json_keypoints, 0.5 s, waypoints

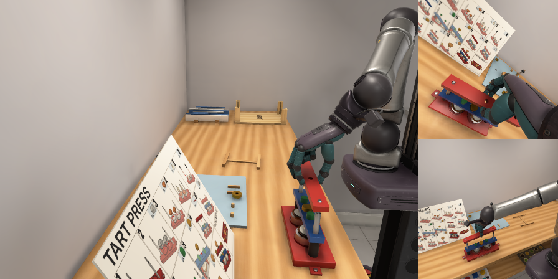R 364 358 161, 1 1 -100, 100 -1 1, 26, tips 15 25 124, 24 66 125, 7 66 125, -10 43 56, -22 42 51. Base. Camera 540 1051 488, 8 -94 -32, -100 -9 0
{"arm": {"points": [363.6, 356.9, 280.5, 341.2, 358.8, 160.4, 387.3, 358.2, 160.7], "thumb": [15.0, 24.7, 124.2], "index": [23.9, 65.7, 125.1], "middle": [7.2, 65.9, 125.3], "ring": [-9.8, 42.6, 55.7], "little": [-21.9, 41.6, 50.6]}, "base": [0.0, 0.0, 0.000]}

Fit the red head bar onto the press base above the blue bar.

{"arm": {"points": [363.8, 356.5, 278.6, 349.0, 358.4, 158.5, 379.9, 358.0, 158.6], "thumb": [17.0, 52.7, 115.2], "index": [21.9, 52.7, 121.1], "middle": [6.0, 50.9, 119.4], "ring": [-9.9, 42.8, 55.4], "little": [-21.4, 41.1, 51.3]}, "base": [0.1, -0.3, 0.000]}
